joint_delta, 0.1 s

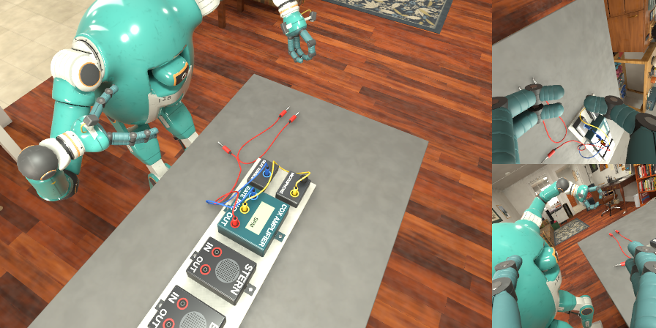R joints 34 43 45 123 136 -97 87, 309 -249 264, 0 99 -13, 92 -6 -40, 126, tips 0 -75 146, 12 74 147, -12 74 147. L joints 138 110 -102 137 78 -55 -140, 486 281 200, 67 -18 -72, 65 -32 68, 21, tips 0 20 130, 12 -19 131, -12 -19 131. Torso joints 409. Base. Camera 891 -523 849, -37 46 -81, 77 64 1

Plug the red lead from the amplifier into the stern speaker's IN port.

R499500502498501498498500 L501497501501499498504499t500500500i500500500m500500500 B497512505
